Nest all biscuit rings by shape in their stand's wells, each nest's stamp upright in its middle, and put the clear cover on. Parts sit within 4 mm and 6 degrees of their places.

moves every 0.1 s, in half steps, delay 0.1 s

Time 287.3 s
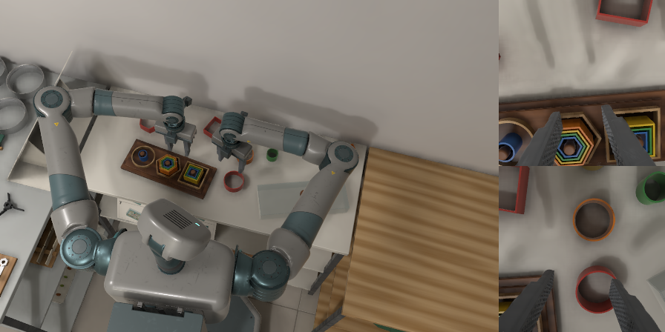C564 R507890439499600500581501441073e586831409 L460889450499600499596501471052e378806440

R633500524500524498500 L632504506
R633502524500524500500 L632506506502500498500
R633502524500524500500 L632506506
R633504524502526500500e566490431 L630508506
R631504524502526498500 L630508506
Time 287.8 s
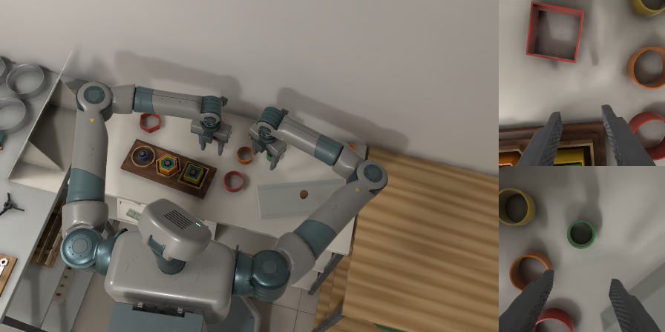C564 R533890444499600499570500429073e604830393 L486891451499600499596501471052e406808443

R631504524502526498500 L630510506e630516490
R631506524500526498500 L629512506
R629506524500526498500 L629512506
R629508524500524500500 L629512506
R629508522502524500500 L627512507
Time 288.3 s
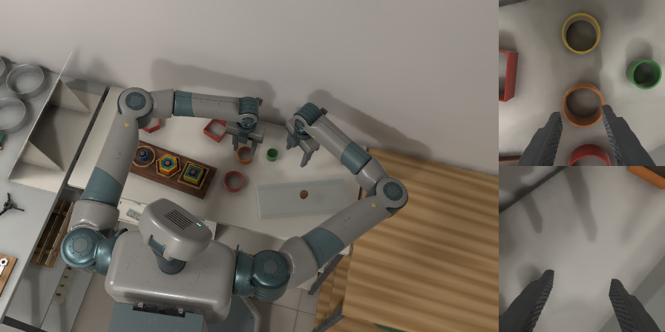C564 R562892449499600499555500416073e614829381 L515893453499600499596500471052e435812440

R631508522502526498500 L610512507
R631508522502526498500 L590508504e603522458
R629508524500526498500 L553504504e564512470
R627508525500524498500 L523500503e534506485
R613508521502522498500 Le513502494
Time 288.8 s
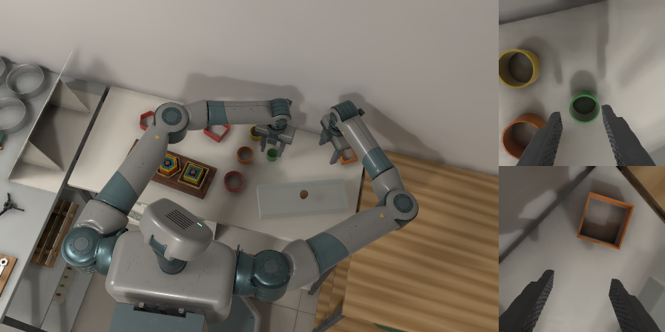C564 R591895455499600499538500408073e618828374 L536896454499600499596500471052e454816432

R592506518502518498500 L498498500
R556502509
R527500504
hold
hold
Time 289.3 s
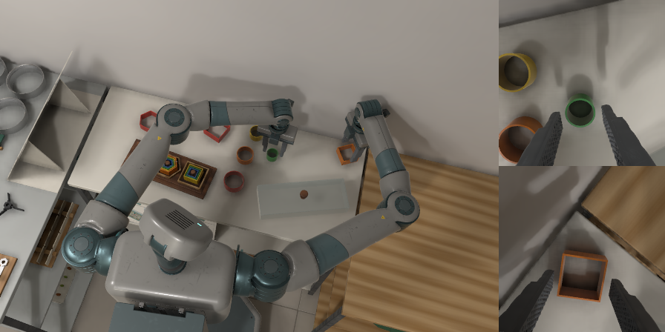C564 R606896458499600500529500404073e618828373 L536896454500600500596500471052e454816432

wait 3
R496496499 L496498499
R494496499
L494498499
hold
hold
